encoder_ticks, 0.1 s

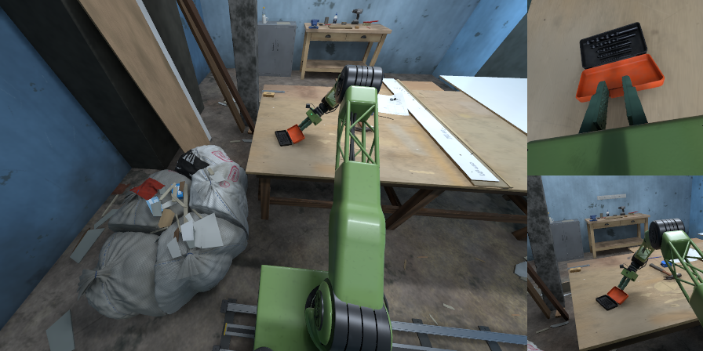R joints 6 62 65 42 78 49, 1033 53 847, -20 68 -71, 96 28 0, 24. Torso joints 596. Camera 18 202 1515, 66 6 -75, 9 -100 0
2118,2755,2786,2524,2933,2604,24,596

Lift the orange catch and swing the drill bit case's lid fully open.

2116,2759,2788,2491,2900,2611,21,596
